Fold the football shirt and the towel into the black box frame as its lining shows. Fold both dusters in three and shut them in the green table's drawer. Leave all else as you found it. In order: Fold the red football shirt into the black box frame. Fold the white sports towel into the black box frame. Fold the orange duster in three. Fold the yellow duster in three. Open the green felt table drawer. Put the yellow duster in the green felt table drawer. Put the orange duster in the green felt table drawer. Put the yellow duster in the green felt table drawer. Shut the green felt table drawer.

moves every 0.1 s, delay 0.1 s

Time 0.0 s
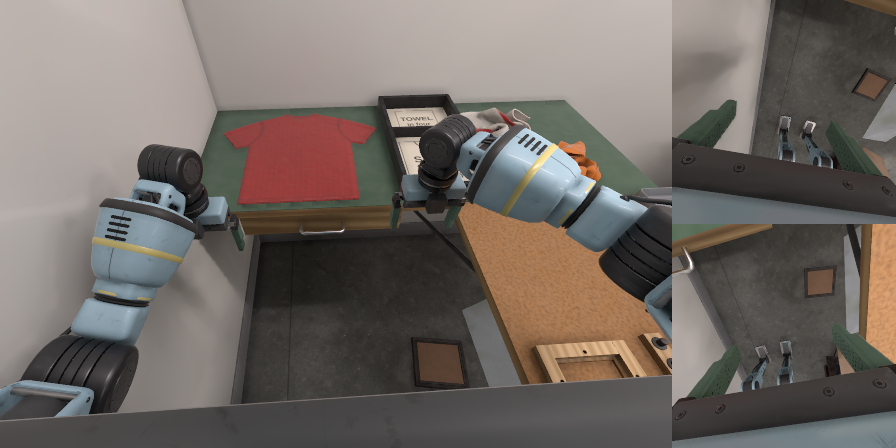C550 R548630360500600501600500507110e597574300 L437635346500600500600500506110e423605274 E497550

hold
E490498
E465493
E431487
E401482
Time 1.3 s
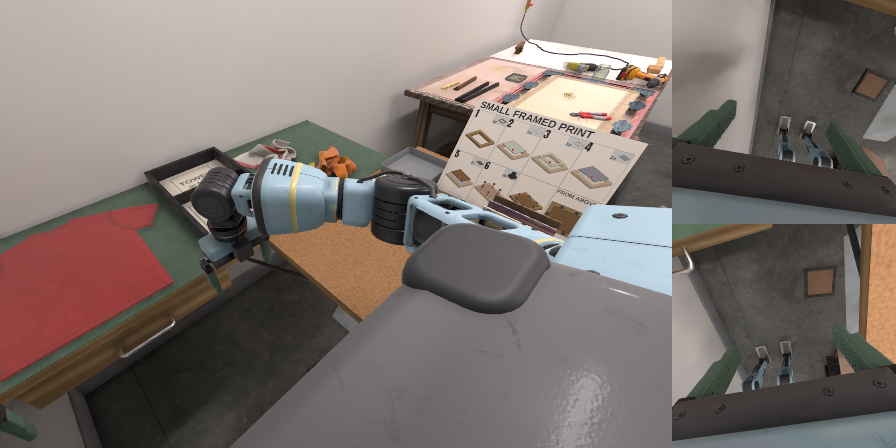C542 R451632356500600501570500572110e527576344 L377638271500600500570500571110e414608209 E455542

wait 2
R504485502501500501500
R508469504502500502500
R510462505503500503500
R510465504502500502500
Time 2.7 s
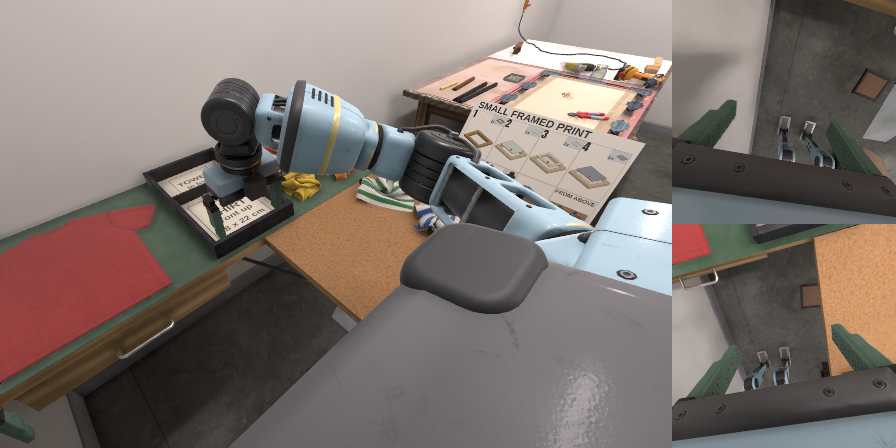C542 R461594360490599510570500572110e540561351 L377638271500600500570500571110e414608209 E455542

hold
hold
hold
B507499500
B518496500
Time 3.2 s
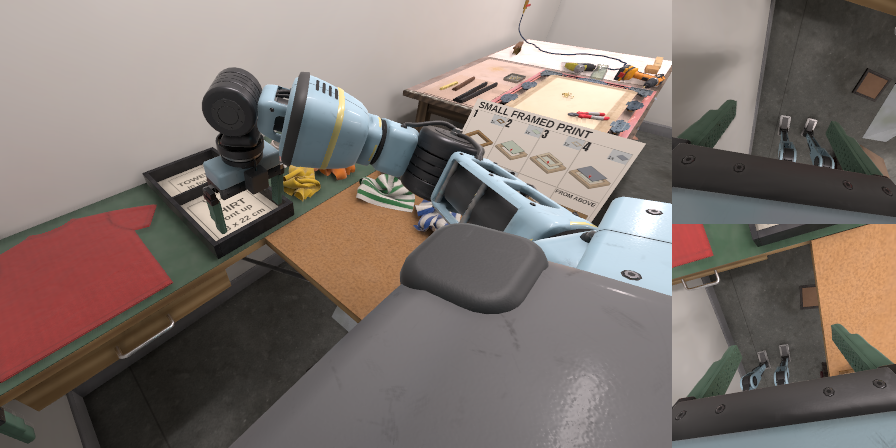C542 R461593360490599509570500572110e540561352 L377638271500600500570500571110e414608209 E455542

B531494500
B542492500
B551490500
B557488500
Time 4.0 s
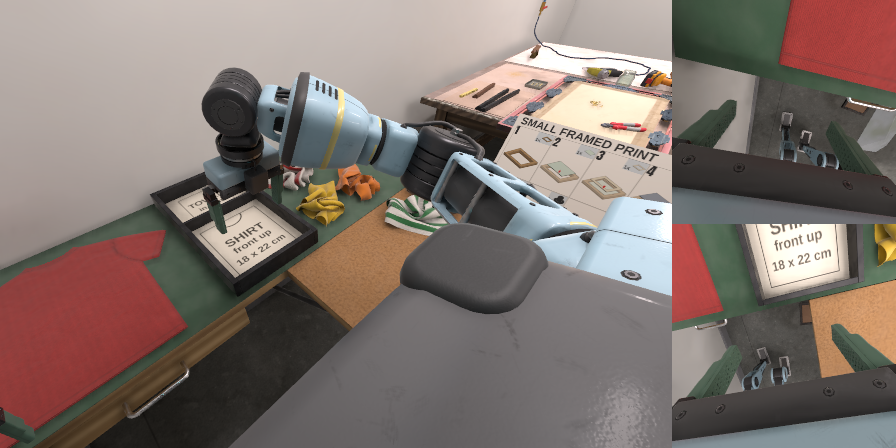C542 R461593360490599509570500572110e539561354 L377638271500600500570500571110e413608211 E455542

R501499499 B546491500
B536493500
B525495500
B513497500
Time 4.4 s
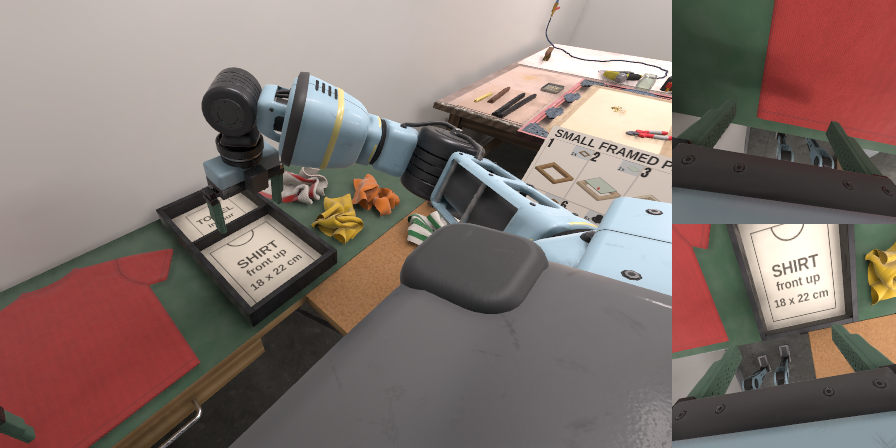C542 R461593360490599509570500572110e541561350 L377638271500600500570500571110e415608208 E455542

hold
hold
hold
hold
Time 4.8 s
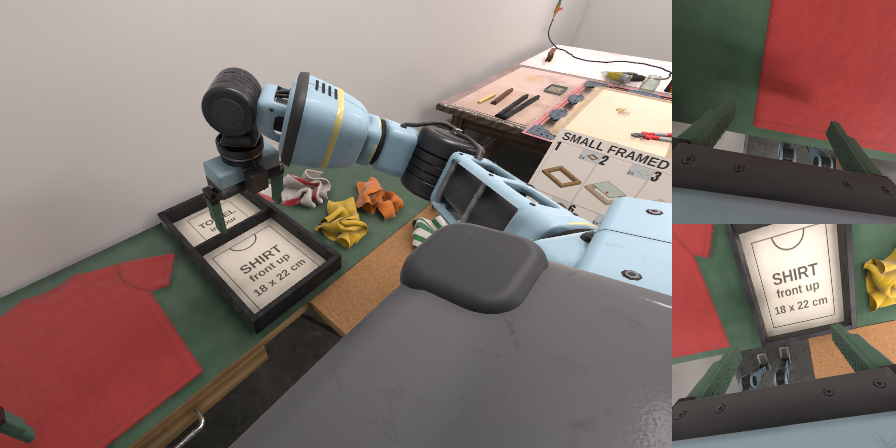C542 R461593361490599509570500572110e540561351 L377637271500600500570500571110e414608209 E455542

hold
hold
hold
hold
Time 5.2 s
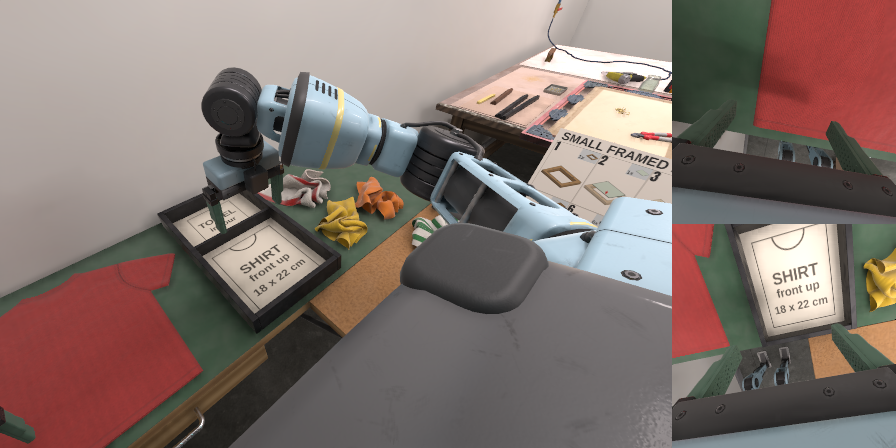C542 R461593360490599509570500572110e540561351 L377638271500600500570500571110e414608209 E455542

E511504
E536512
E567522
E592530
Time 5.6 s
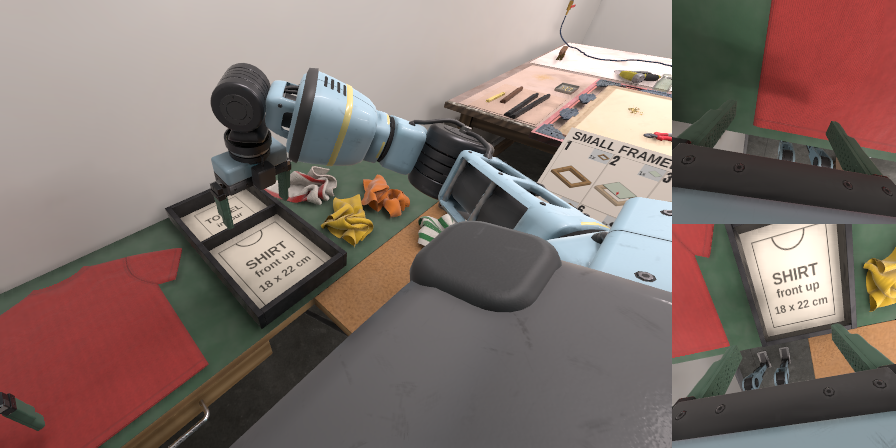C543 R467593362491599510573500568110e546561349 L379637277500600500574500568110e413608213 E458543

E598533
E583528
E552518
hold
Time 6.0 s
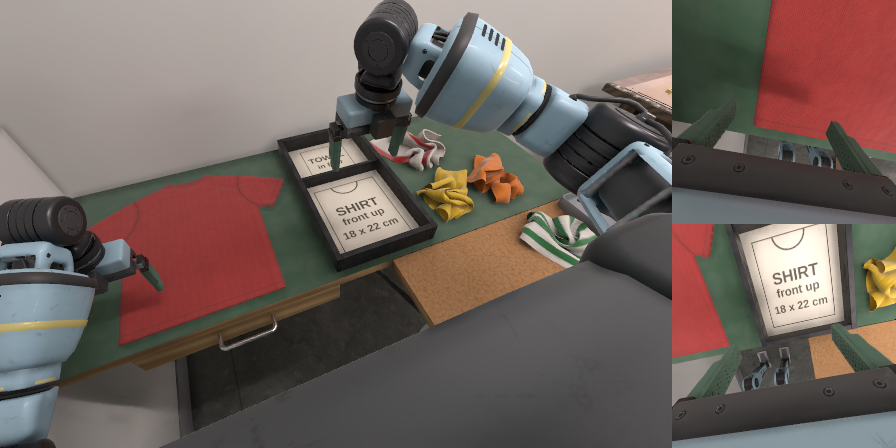C551 R525590367495599513595500532110e592558323 L410634326500600500595500531110e415605253 E482551

hold
hold
hold
hold
hold
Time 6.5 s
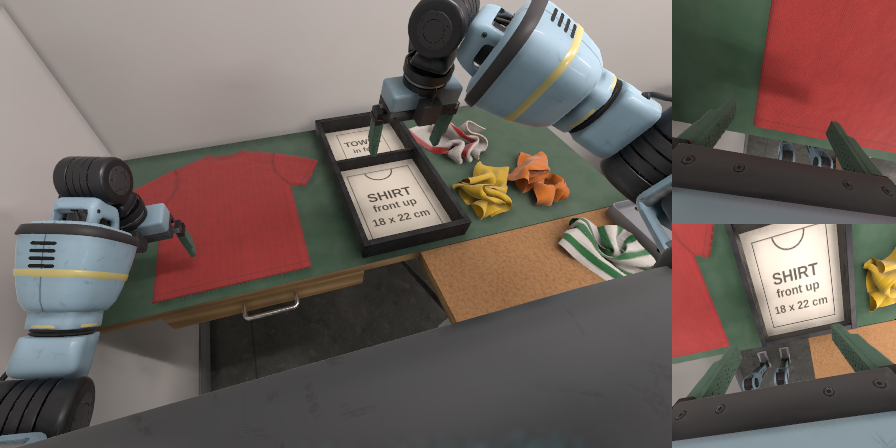C552 R532590366496599513596500527110e596557318 L415634331500600500596500526110e416604258 E485552

R497501500500492500500
R494501499500485500500
R494501499500482501500
R494501499500482501500
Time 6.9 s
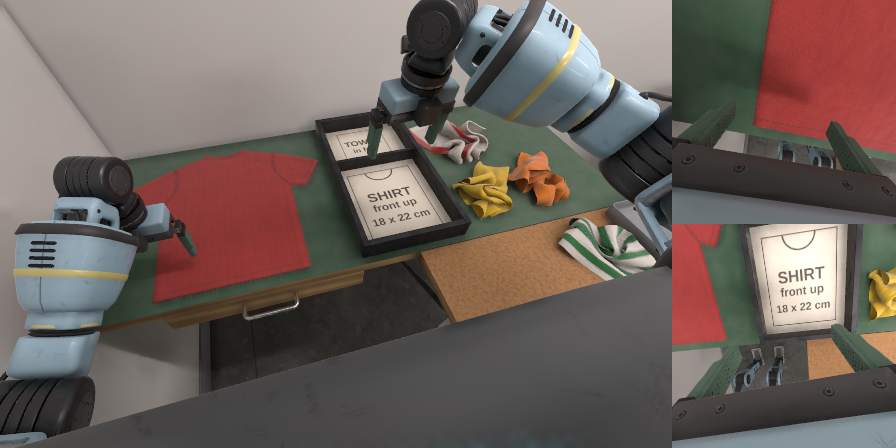C552 R531590365493599512590501544110e596558318 L415634331500600500596500526110e416604258 E485552

R494502499500482501500
R493502499500483500500
R493501499500483500500
R493501499500482501500
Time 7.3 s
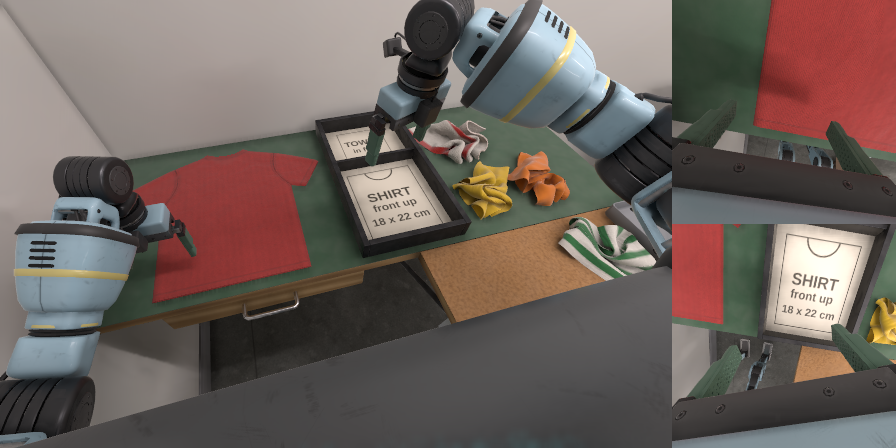C552 R528591365490599510575501566110e595558318 L415634331500600500596500526110e416604258 E485552

R494501499501482501500
R494502499501482501500
R494502498500482500500
R494501498500483500500
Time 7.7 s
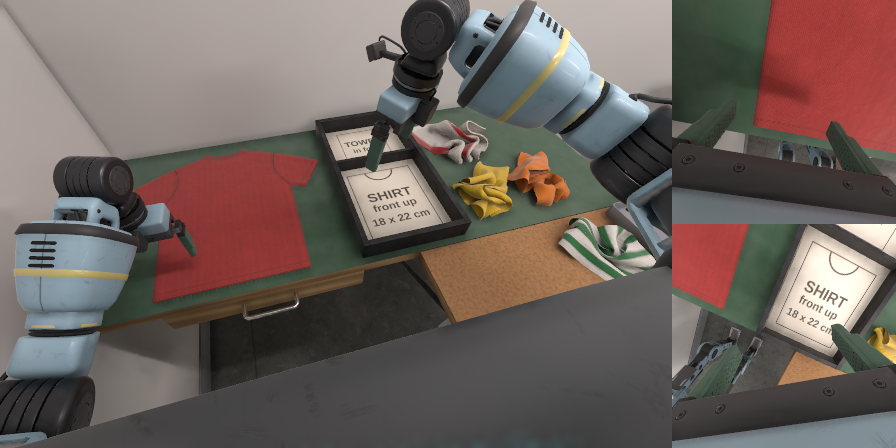C552 R525591364487599507554501584110e594558319 L415634331500600500596500526110e416604258 E485552

R494501499500483500500
R494501499500482501500
R494501498500482501500
R494501499500483500500e497497502
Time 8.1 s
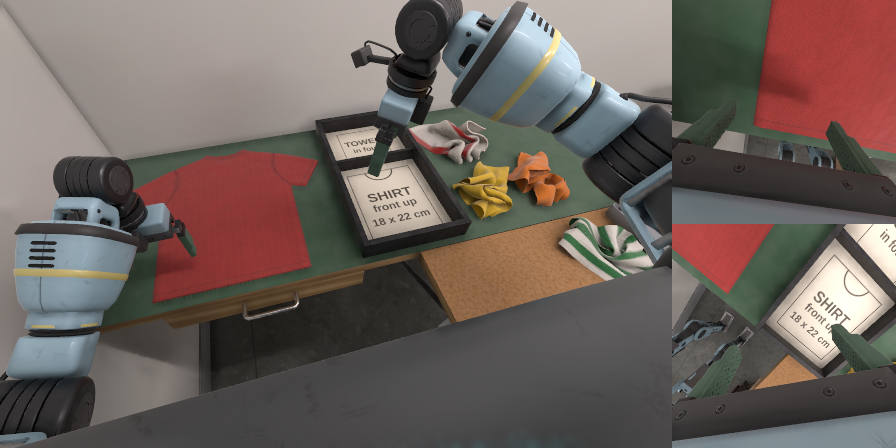C552 R522592364485599503529501596110e592559319 L415634331500600500596500526110e416604258 E485552

R494502499500483500500e496496502
R494502498500482501500
R494501499500482501500
R495502499500482500500
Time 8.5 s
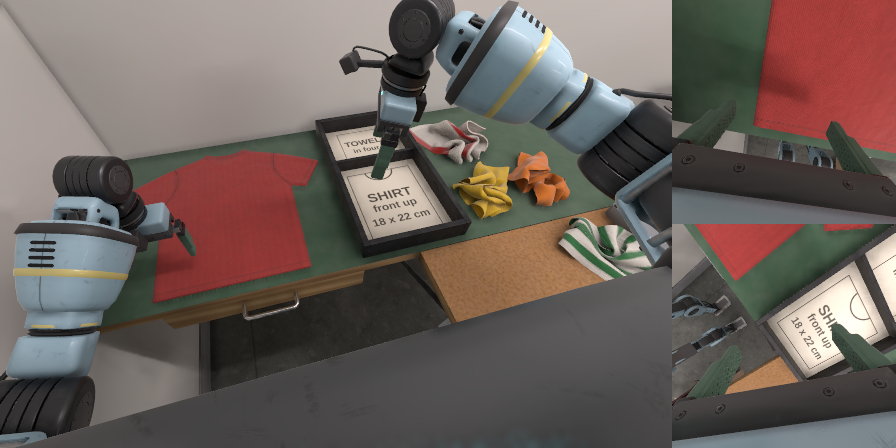C552 R520593363484599499503501600110e590558320 L415634331500600500596500526110e416604258 E485552

R494501499500482500500
R494501498500483501500
R494501498500483501500
R495501499501482500500
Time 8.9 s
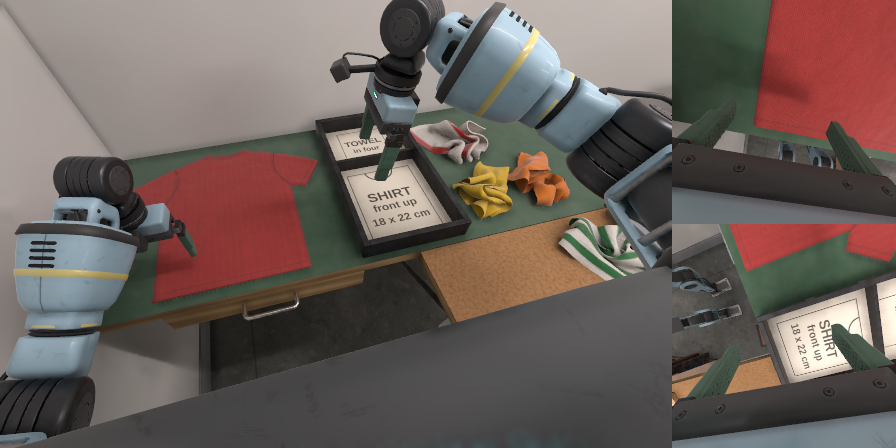C552 R517593362484599495476501597110e587558321 L415634331500600500596500526110e416604258 E485552

R495501499501482500500
R495502498500483501500
R495502498500483501500
R495502499500482500500
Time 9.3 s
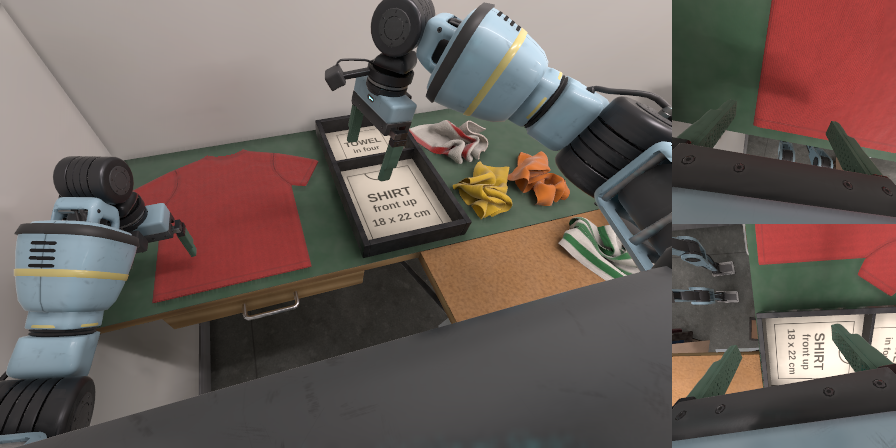C552 R515594362485599491451500587110e584558322 L415634331500600500596500526110e416604258 E485552

R494501499500482500500
R494501498500482501500
R495501499500483501500
R496501499500484500500
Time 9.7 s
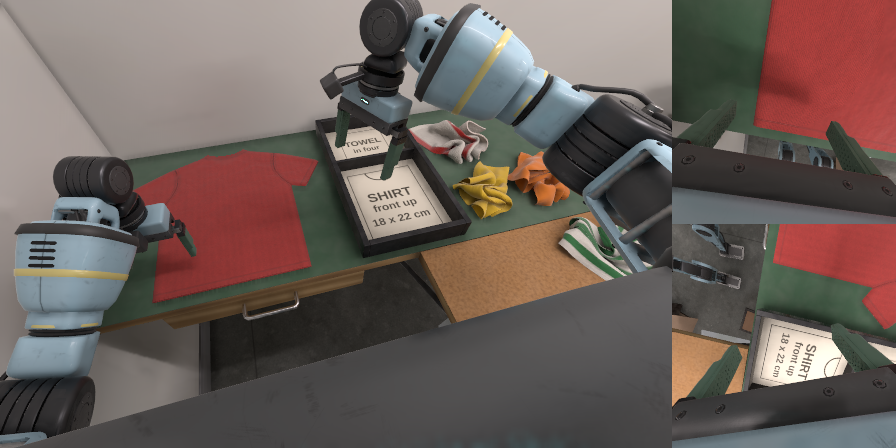C552 R513594361488598487429500570110e580557323 L415634331500600500596500526110e416604258 E485552

R497501499500490500500
hold
hold
R500500500
hold
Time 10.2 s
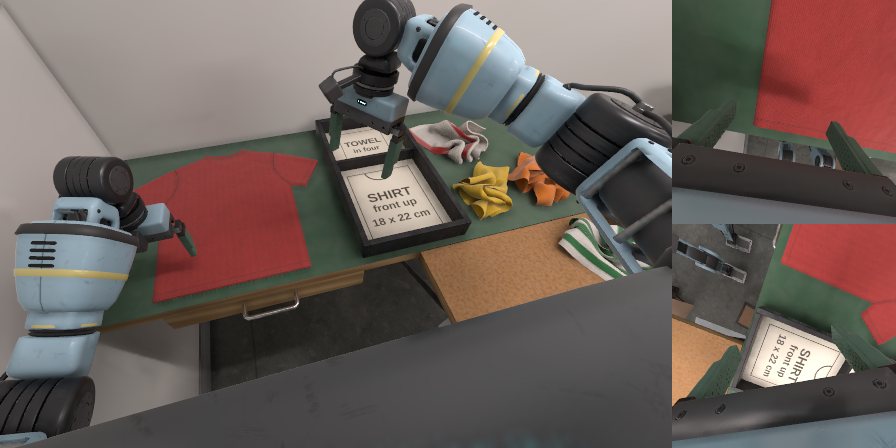C552 R512594361489598486423500564110e578557323 L415634331500600500596500526110e416604258 E485552

B508499504
B521496511
B535493519
B547492525
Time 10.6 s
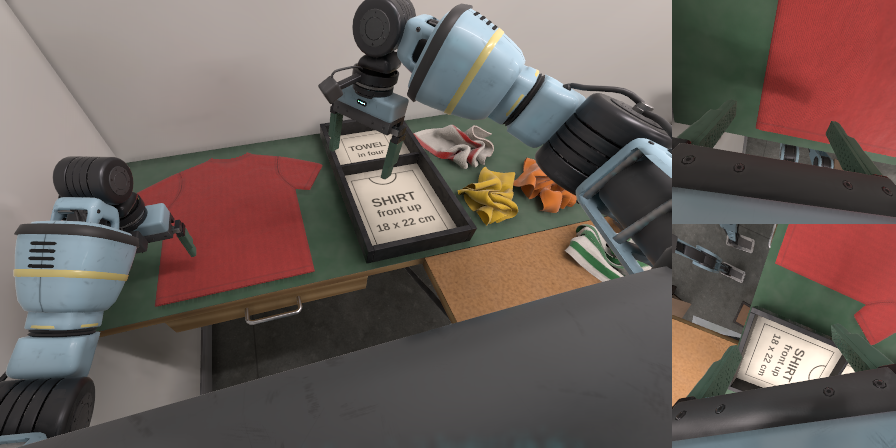C552 R512594361489599487423500564110e578557324 L415634331500600501596500526110e416605259 E485552

B555491528
B558490530
B556490529
B550492527
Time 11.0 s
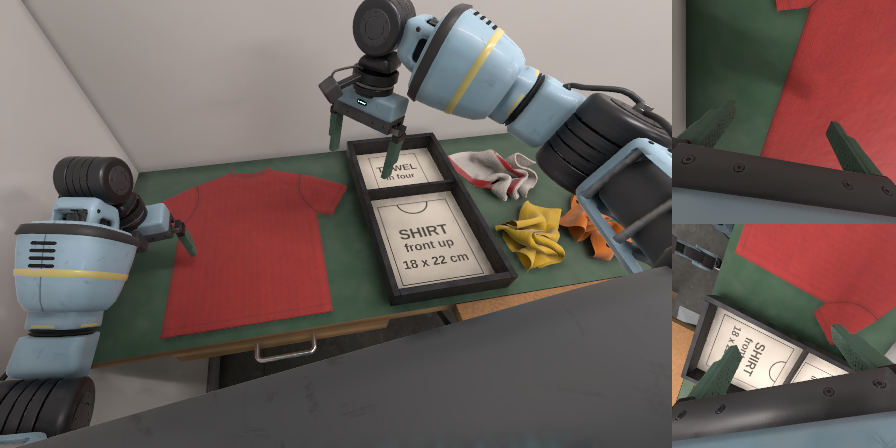C552 R512595361489598486423500564110e578557323 L415634331500600500596500526110e416604257 E485552

B540493522
B528495515
B514498507
hold
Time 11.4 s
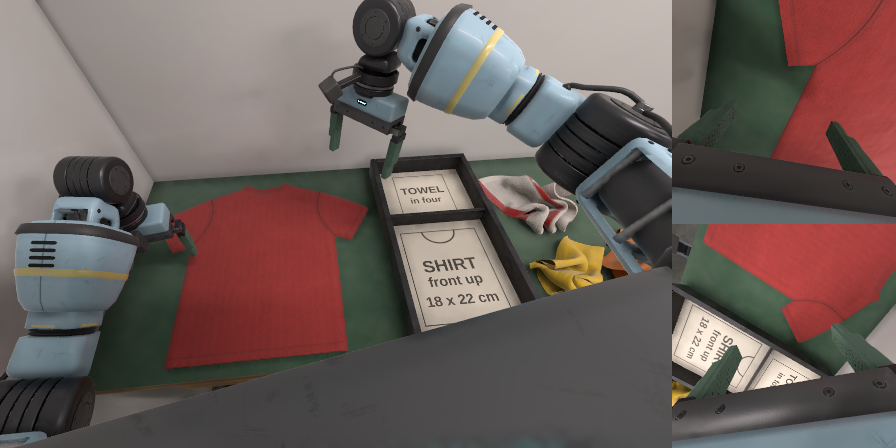C553 R512595361489598486423501564110e578557322 L415634330500600500596500526110e416604257 E485552

hold
hold
hold
hold
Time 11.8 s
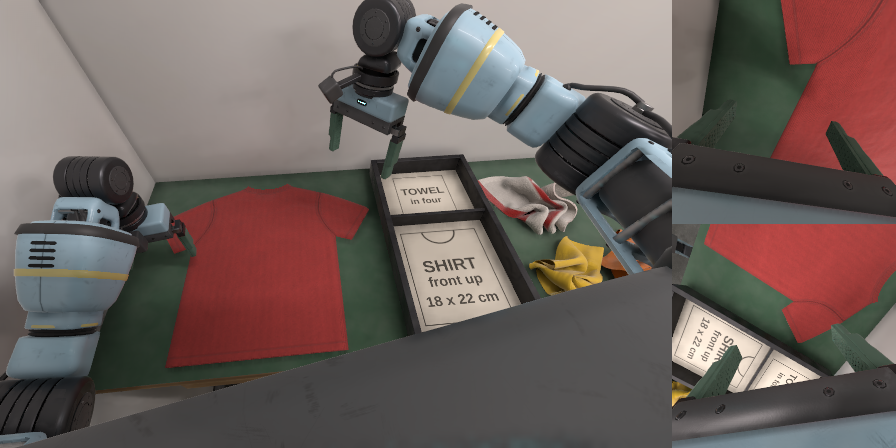C552 R512594361489598486423500564110e578557323 L415634331500600500596500526110e416604258 E485552

hold
hold
hold
hold
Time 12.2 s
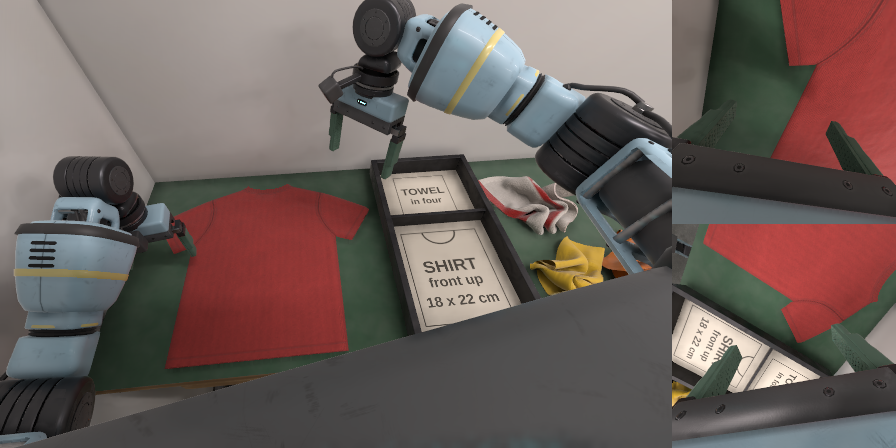C552 R512594361489598486423500564110e578557323 L415634331500600500596500526110e416604258 E485552

R490507485499504501493 L499501506502498501493
R480514470498508502487 L497501511504496502487
R476517463498509503500 L497501513505495502500
R476516464498509504493 L496501513506495502493
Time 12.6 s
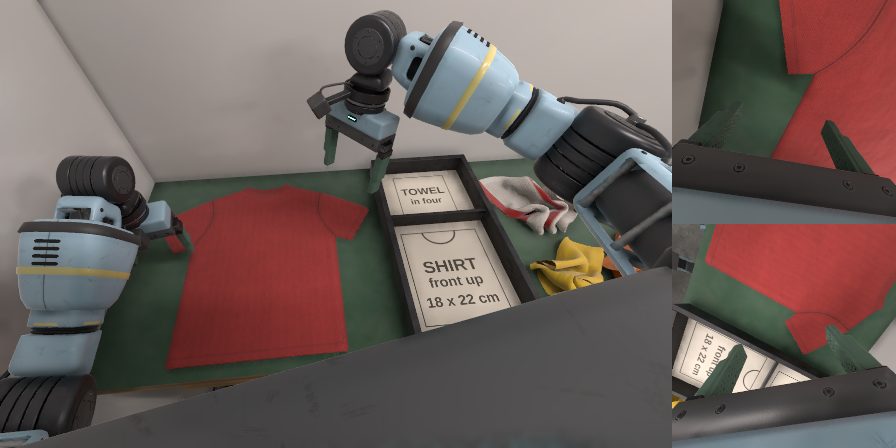C552 R505599351485598486429500571097e579563322 L414634334498600505595500531097e416604259 E485552

R477517464497509503500 L496501514506495502500
R477517464497509503493 L496501514506495502493
R476517464497510503500 L496501514506495502500
R476516464497510503494 L497501513505495502494
